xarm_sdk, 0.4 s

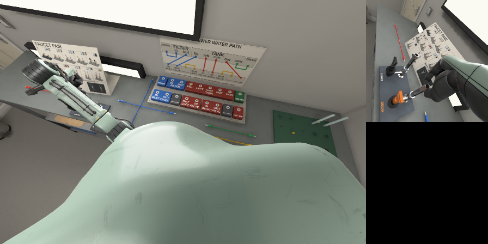R 688 374 1092, 3 -2 -100, 98 20 2, 0, tips 8 43 148, 27 67 149, 8 53 86, -14 49 77. Base. Camera 86 -19 1641, 38 -14 -91, -34 -94 0
arm.set_servo_cartesian([687.7, 374.3, 1091.8, 178.7, 1.6, 101.8])
arm.set_gripper_position(0)
arm.move_thumb(8.1, 42.6, 147.9)
arm.move_index(27.0, 67.0, 149.4)
arm.move_middle(8.5, 52.6, 85.6)
arm.move_ring(-13.5, 49.4, 76.9)
base.move(0.0, 0.0, 0.0)

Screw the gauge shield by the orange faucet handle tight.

arm.set_servo_cartesian([687.4, 372.6, 1092.5, 178.8, 1.7, 101.5])
arm.move_thumb(19.8, 38.8, 148.6)
arm.move_index(20.9, 71.5, 149.8)
arm.move_middle(8.5, 52.5, 84.8)
arm.move_ring(-13.5, 49.4, 76.2)
base.move(0.1, 0.0, -0.1)
